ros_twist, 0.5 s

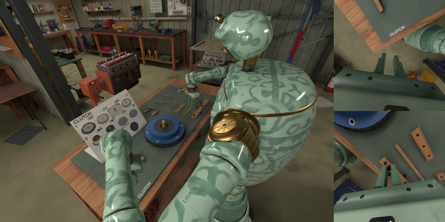R 330 -325 116, 0 0 -100, 80 -60 0, 11. L 347 349 208, 0 0 -100, -79 -62 0, 21. Base. Camera 60 553 750, 38 -71 -59, -90 -43 -7

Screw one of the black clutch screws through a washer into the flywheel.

right_twist: {linear: {x: 0.028, y: 0.223, z: -0.004}, angular: {x: 0.00, y: 0.00, z: -0.45}}
right_gripper: {position: 0.000}
left_twist: {linear: {x: 0.000, y: 0.000, z: 0.000}, angular: {x: 0.00, y: 0.00, z: 0.00}}
left_gripper: {position: 0.021}
cmd_vel: {linear: {x: 0.000, y: 0.000}, angular: {z: 0.000}}
